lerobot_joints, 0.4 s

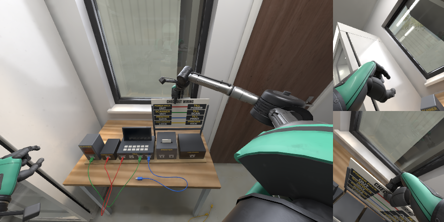R joints 71 67 -65 92 55 -72 50, 560 -407 1187, 1 0 -100, 91 -41 1, 0, tips 17 42 124, 24 55 125, 4 54 125, -12 52 121, -26 51 109. L joints -2 59 -23 118 -71 -25 121, 520 222 1174, 86 -22 -47, -45 11 -88, 17, tips 15 -24 124, 15 -69 126, 6 -43 74, -10 -40 66, -21 -39 60. Torso joints 452. Base. Head -32 34. Camera 75 -46 1529, 70 -43 -57, -52 -85 0
{"right_j1.pos": 70.8, "right_j2.pos": 66.9, "right_j3.pos": -65.1, "right_j4.pos": 92.2, "right_j5.pos": 54.8, "right_j6.pos": -71.9, "right_j7.pos": 50.2, "right_grip.pos": 0, "right_thumb_x.pos": 16.9, "right_thumb_y.pos": 42.1, "right_thumb_z.pos": 123.5, "right_index_x.pos": 23.6, "right_index_y.pos": 55.0, "right_index_z.pos": 125.1, "right_middle_x.pos": 4.4, "right_middle_y.pos": 53.5, "right_middle_z.pos": 124.8, "right_ring_x.pos": -12.1, "right_ring_y.pos": 51.9, "right_ring_z.pos": 120.9, "right_little_x.pos": -26.2, "right_little_y.pos": 50.6, "right_little_z.pos": 108.9, "left_j1.pos": -1.5, "left_j2.pos": 58.7, "left_j3.pos": -23.3, "left_j4.pos": 118.4, "left_j5.pos": -70.8, "left_j6.pos": -25.4, "left_j7.pos": 121.0, "left_grip.pos": 17, "left_thumb_x.pos": 15.3, "left_thumb_y.pos": -24.1, "left_thumb_z.pos": 124.5, "left_index_x.pos": 15.2, "left_index_y.pos": -68.7, "left_index_z.pos": 125.6, "left_middle_x.pos": 6.5, "left_middle_y.pos": -43.1, "left_middle_z.pos": 74.0, "left_ring_x.pos": -9.9, "left_ring_y.pos": -40.4, "left_ring_z.pos": 66.4, "left_little_x.pos": -20.9, "left_little_y.pos": -39.1, "left_little_z.pos": 59.8, "t1.pos": 451.7, "forward.pos": 0.0, "left.pos": 0.0, "turn_left.pos": 0.0, "pan.pos": -31.6, "tilt.pos": 34.5}

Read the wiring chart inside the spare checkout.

{"right_j1.pos": 74.5, "right_j2.pos": 66.1, "right_j3.pos": -62.7, "right_j4.pos": 91.7, "right_j5.pos": 56.6, "right_j6.pos": -77.4, "right_j7.pos": 47.6, "right_grip.pos": 0, "right_thumb_x.pos": 17.2, "right_thumb_y.pos": 73.0, "right_thumb_z.pos": 106.6, "right_index_x.pos": 19.5, "right_index_y.pos": 36.0, "right_index_z.pos": 116.1, "right_middle_x.pos": 4.2, "right_middle_y.pos": 46.4, "right_middle_z.pos": 120.1, "right_ring_x.pos": -11.6, "right_ring_y.pos": 47.7, "right_ring_z.pos": 119.2, "right_little_x.pos": -25.5, "right_little_y.pos": 50.0, "right_little_z.pos": 108.1, "left_j1.pos": -1.6, "left_j2.pos": 58.7, "left_j3.pos": -23.2, "left_j4.pos": 118.4, "left_j5.pos": -70.8, "left_j6.pos": -25.4, "left_j7.pos": 121.1, "left_grip.pos": 18, "left_thumb_x.pos": 15.4, "left_thumb_y.pos": -24.0, "left_thumb_z.pos": 124.5, "left_index_x.pos": 15.0, "left_index_y.pos": -68.9, "left_index_z.pos": 125.6, "left_middle_x.pos": 6.4, "left_middle_y.pos": -43.1, "left_middle_z.pos": 74.1, "left_ring_x.pos": -9.9, "left_ring_y.pos": -40.4, "left_ring_z.pos": 66.4, "left_little_x.pos": -20.5, "left_little_y.pos": -39.1, "left_little_z.pos": 59.0, "t1.pos": 451.7, "forward.pos": 0.2, "left.pos": 0.1, "turn_left.pos": 0.0, "pan.pos": -31.6, "tilt.pos": 34.5}
